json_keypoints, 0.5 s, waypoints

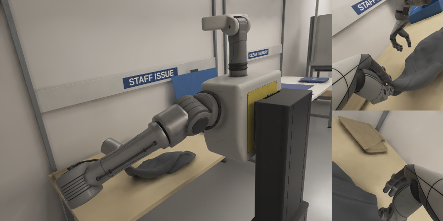R 711 12 903, 0 0 -100, 93 37 0, 34, tips 14 25 134, 25 76 135, 6 76 135, -11 77 131. L 582 254 963, 17 -12 -98, -80 56 -21, 0, tips 18 -49 132, 25 -61 136, 6 -59 135, -11 -55 132. Base. Camera -365 709 1549, 74 -61 -29, -66 -74 -11
{"right": {"points": [710.9, 13.0, 1022.6, 685.7, 2.3, 902.7, 736.2, 22.5, 902.6], "thumb": [14.4, 25.2, 134.2], "index": [24.7, 75.7, 135.3], "middle": [6.2, 76.1, 135.1], "ring": [-10.9, 77.2, 131.3]}, "left": {"points": [561.3, 268.6, 1080.4, 574.0, 259.8, 961.0, 590.0, 248.5, 965.2], "thumb": [18.5, -48.9, 131.9], "index": [24.8, -61.0, 135.5], "middle": [5.9, -59.0, 134.8], "ring": [-11.4, -54.8, 131.7]}, "base": [0.0, 0.0, 0.000]}

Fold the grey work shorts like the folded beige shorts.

{"right": {"points": [720.8, 33.6, 993.3, 693.7, 19.5, 874.2, 742.0, 43.9, 872.6], "thumb": [14.5, 25.3, 134.4], "index": [25.2, 76.0, 135.4], "middle": [6.2, 76.7, 135.2]}, "left": {"points": [560.8, 268.3, 1080.3, 573.6, 259.6, 960.9, 589.6, 248.3, 965.1], "thumb": [20.4, -68.5, 122.2], "index": [21.9, -44.3, 128.5], "middle": [5.8, -51.9, 131.5]}, "base": [0.0, 0.1, 0.000]}
